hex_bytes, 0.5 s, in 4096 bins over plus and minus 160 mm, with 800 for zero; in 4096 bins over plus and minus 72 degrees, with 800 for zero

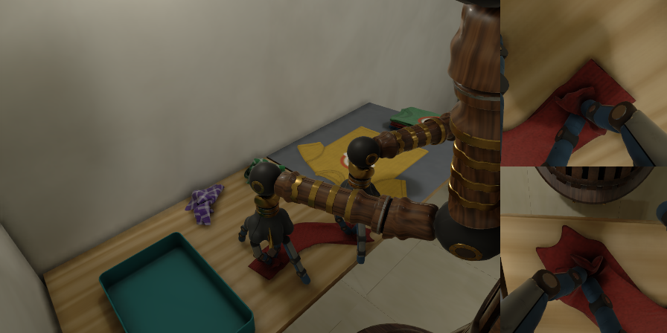R 259 755 721, 0 100 0, -100 0 5, 0, tips 0 -8 180, 115 0 177, 0 10 181, -115 0 177. L 1 754 630, 0 100 0, -68 0 -73, 0, tips 0 9 180, 124 0 174, 0 -10 181, -115 0 177. Base. Camera 778, -4 57 82, 100 8 0

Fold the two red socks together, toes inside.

7FE78E7FE800800800FFF80062C9048D9800790802A1899672B80078C803874806800800800FFF8009CB8FC8908007967FF5D09A672080078B800800800
